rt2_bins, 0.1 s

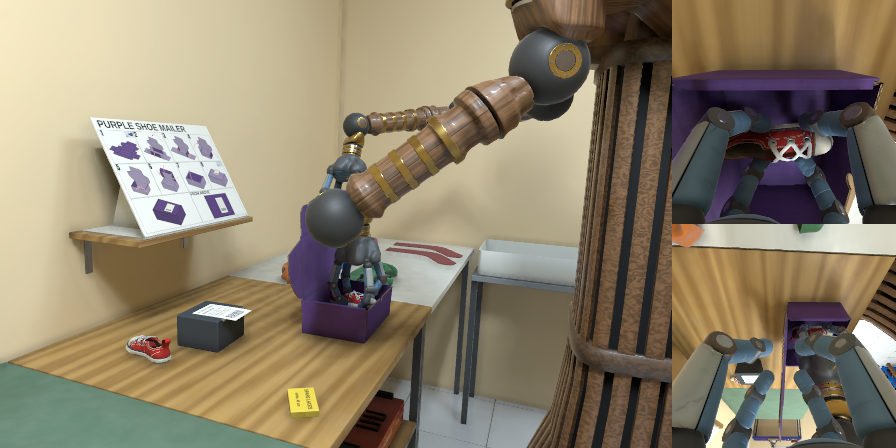R 624 -195 271, -2 37 -93, -73 63 26, 46, tips 0 -33 179, 33 0 179, 0 32 179, -32 0 179. L 517 -53 55, -1 1 -100, -69 -72 0, 52, tips 0 38 176, 34 -2 177, 1 -33 176, -39 -3 176. Base. Camera 80 1184 471, 37 -91 -16, -92 -38 3

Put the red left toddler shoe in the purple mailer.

0 128 128 128 128 128 128 196 128 128 128 128 128 128 128 128 128 128 128 128 128 128 121 128 128 128 206 128 128 128 128 128 128 128 128 128 128 128 128 128 128 128
